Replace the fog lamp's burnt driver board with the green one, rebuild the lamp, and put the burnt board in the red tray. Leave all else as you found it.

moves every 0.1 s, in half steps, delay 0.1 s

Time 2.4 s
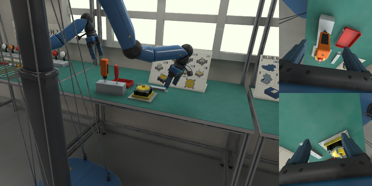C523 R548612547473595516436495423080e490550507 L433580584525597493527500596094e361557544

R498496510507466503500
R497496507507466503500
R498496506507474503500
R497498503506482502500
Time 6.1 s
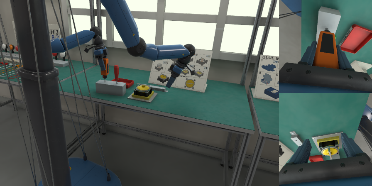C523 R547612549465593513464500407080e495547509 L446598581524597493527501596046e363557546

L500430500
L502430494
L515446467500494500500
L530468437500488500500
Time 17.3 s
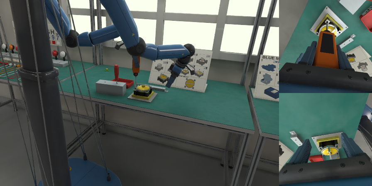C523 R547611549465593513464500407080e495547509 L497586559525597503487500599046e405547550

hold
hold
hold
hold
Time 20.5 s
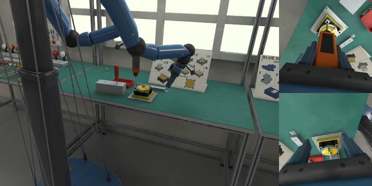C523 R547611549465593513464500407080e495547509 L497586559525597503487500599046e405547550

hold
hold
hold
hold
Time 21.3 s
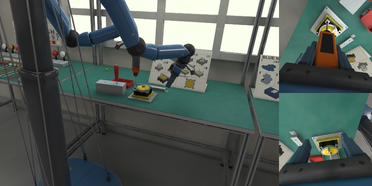C523 R547611549465593513464500407080e495547509 L497586559525597503487500599046e405547550

L497506501499500502500
L497488503500500500500
L494480511500502500500
L490476526501506498500
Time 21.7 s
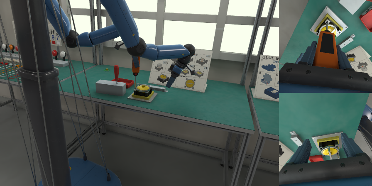C523 R547612549465593513464500407080e495548509 L496586560525597503487500599046e404547550

L484480547501512498500
L490486565500516500500
L520496565500518500500
L548504554500518500500
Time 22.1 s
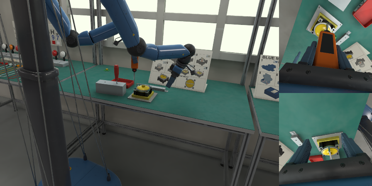C523 R547611549465593513464500407080e495547509 L495582567526597502494500600046e404547554

L547508535502512501500
L532512516502506501500
L514520503
L500526500
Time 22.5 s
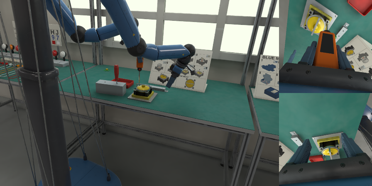C523 R547612550465593513464500407080e495547509 L504584578525597499505500600046e412542559

L494526498500500500500
L496522500501500503500
L496524500500500504500
hold
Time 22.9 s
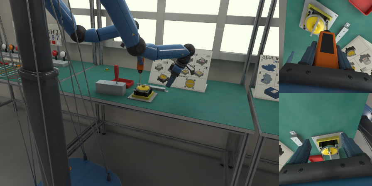C523 R547611549465593513464500407080e495547509 L504587578526597499505499600047e413541559

hold
L496522500
hold
hold
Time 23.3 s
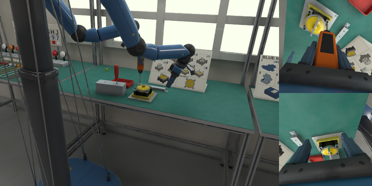C523 R547611549465593513464500407080e495547509 L504587578525597499505500600046e413541559

hold
hold
hold
L496522500
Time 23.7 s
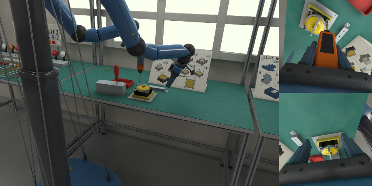C523 R547611549465593513464500407080e495547509 L504587578525597499505500600046e413541559

hold
hold
L494522500
hold
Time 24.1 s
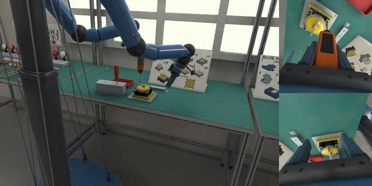C523 R547611549465593513464500407080e495547509 L504587578525597499505500600046e413541559

hold
hold
hold
hold
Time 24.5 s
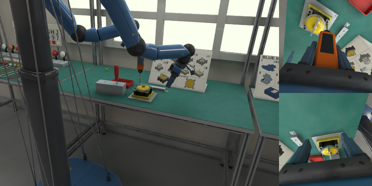C523 R547611549465593513464500407080e495547509 L504587578525597499505500600046e413541559

L496522500
hold
hold
hold
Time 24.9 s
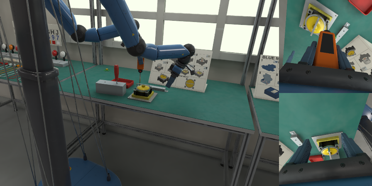C523 R547611549465593513464500407080e495547509 L504587578525597499505500600046e413541559

hold
L494524500
hold
hold
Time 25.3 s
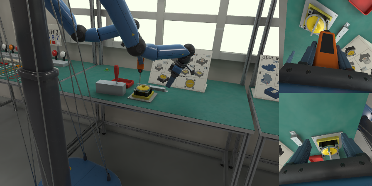C523 R547611549465593513464500407080e495547509 L504586578525597499505500600046e413541559

hold
hold
hold
hold
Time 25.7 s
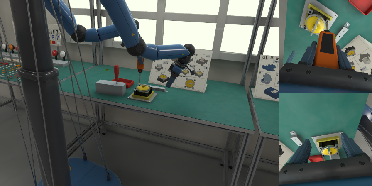C523 R547611549465593513464500407080e495547509 L504586578525597499505500600046e413541559

hold
hold
L496504500499500502500
L498488499500502500500
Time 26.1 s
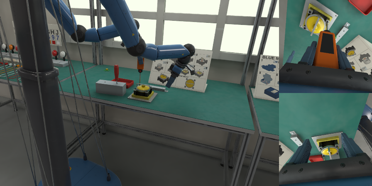C523 R547611549465593513464500407080e495547509 L504586578525597499505500600046e413541559

L508478497500504500500
L520474493501506498500
L537480482501514498500
L554486476500522500500
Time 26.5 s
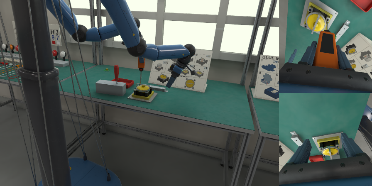C523 R547612550465593513464500407080e495547510 L506583577526597498508500600046e415540559

L566492474500524500500
L563502475500524500500
L546508481500518500500
L524512492501508498500
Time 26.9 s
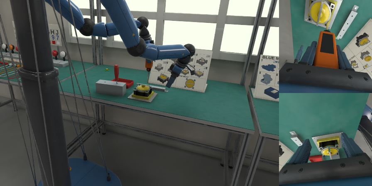C523 R547611549465593513464500407080e495547509 L517582572525597494523500597046e426530559

L508520497501504498500
L498528499500502500500
L496526499499500502500
R500500500 L496522500501498503500
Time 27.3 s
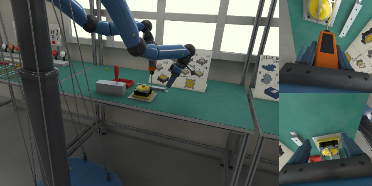C523 R547612549465593513464500407080e495547509 L523587570524597493530499595046e430527559

L496524500
L497524501500500504500
hold
hold
